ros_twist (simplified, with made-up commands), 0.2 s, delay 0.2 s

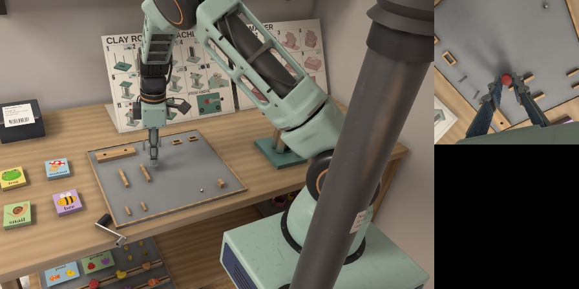R 531 133 46, 0 0 -100, -95 30 0, 23. Base. Camera -280 430 698, 70 -43 -57, -47 -88 9

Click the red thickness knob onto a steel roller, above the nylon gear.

twist: {linear: {x: -0.050, y: -0.188, z: 0.150}, angular: {x: -0.01, y: 0.01, z: -0.72}}
gripper: {position: 0.000}
cmd_vel: {linear: {x: 0.000, y: 0.000}, angular: {z: 0.00}}
